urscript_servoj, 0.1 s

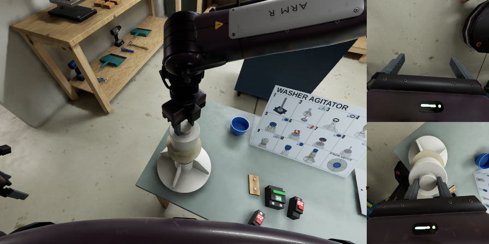R joints 120 9 -111 104 -67 25 141, 413 18 1041, 0 0 -100, 69 -73 0, 43. L joints 98 103 -125 84 -63 1 42, 261 624 832, 0 0 -100, -50 -87 0, 110. Torso joints 764. Base. Camera 127 7 1465, 58 3 -81, 5 -100 0
servoj([2.1021, 0.1587, -1.9428, 1.8107, -1.1710, 0.4444, 2.4575]) # right
rq_move(156) # right
servoj([1.7144, 1.7891, -2.1798, 1.4683, -1.0976, 0.0108, 0.7393]) # left
rq_move(0) # left
set_torso([0.764])
set_base([0.000, 0.000, 0.0000])

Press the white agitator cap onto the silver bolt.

servoj([2.0983, 0.1565, -1.9453, 1.8076, -1.1701, 0.4423, 2.4560]) # right
rq_move(63) # right
servoj([1.7143, 1.7876, -2.1812, 1.4673, -1.0966, 0.0115, 0.7397]) # left
